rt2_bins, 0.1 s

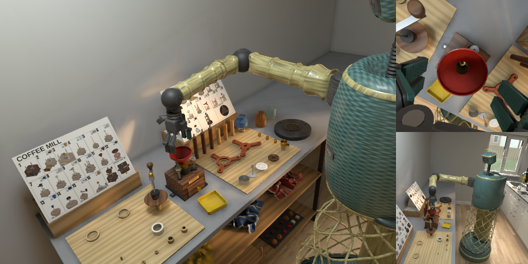R 748 -267 245, 1 -1 -100, -53 -85 0, 112. Base. Camera 585 813 968, 6 -85 -52, -99 0 -11

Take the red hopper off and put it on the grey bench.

0 128 128 128 128 128 128 1 128 128 128
